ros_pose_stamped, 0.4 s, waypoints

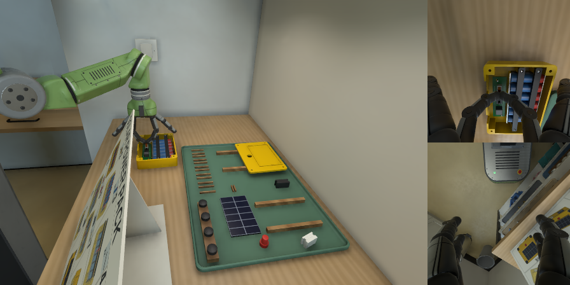R 377 -92 962, 0 0 -100, 0 100 0, 126, tips 18 -74 147, 18 74 147, -18 74 147, -18 -74 147. L 99 506 840, 1 0 -100, 62 78 0, 126, tips 18 102 129, 18 -104 128, -18 -4 145, -18 8 145. Base. Camera 726 86 1237, -53 69 -49, 78 63 5
right_pose: {position: {x: 0.3769, y: -0.0923, z: 0.9622}, orientation: {x: 0.000, y: -1.000, z: -0.001, w: 0.000}}
right_gripper: {position: 0.1261}
right_thumb: {thumb_x: 0.0184, thumb_y: -0.0738, thumb_z: 0.1467}
right_index: {index_x: 0.0184, index_y: 0.0736, index_z: 0.1467}
right_middle: {middle_x: -0.0184, middle_y: 0.0736, middle_z: 0.1467}
right_ring: {ring_x: -0.0184, ring_y: -0.0736, ring_z: 0.1467}
left_pose: {position: {x: 0.0991, y: 0.5062, z: 0.8404}, orientation: {x: 0.328, y: 0.945, z: 0.000, w: 0.003}}
left_gripper: {position: 0.1261}
left_thumb: {thumb_x: 0.0185, thumb_y: 0.1024, thumb_z: 0.1291}
left_index: {index_x: 0.0184, index_y: -0.1037, index_z: 0.1282}
left_middle: {middle_x: -0.0184, middle_y: -0.0042, middle_z: 0.1447}
left_ring: {ring_x: -0.0184, ring_y: 0.0080, ring_z: 0.1451}
base: {forward: 0.0000, left: 0.0000, turn_left: 0.000}

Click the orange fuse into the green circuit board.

right_pose: {position: {x: 0.3768, y: -0.0918, z: 0.9623}, orientation: {x: 0.000, y: -1.000, z: 0.000, w: 0.001}}
left_pose: {position: {x: 0.0994, y: 0.5045, z: 0.8337}, orientation: {x: 0.329, y: 0.944, z: -0.002, w: 0.000}}
left_thumb: {thumb_x: 0.0184, thumb_y: 0.1020, thumb_z: 0.1296}
left_index: {index_x: 0.0184, index_y: -0.1037, index_z: 0.1283}
left_middle: {middle_x: -0.0184, middle_y: 0.0013, middle_z: 0.1436}
left_ring: {ring_x: -0.0184, ring_y: -0.0075, ring_z: 0.1415}
base: {forward: -0.0001, left: 0.0000, turn_left: 0.000}
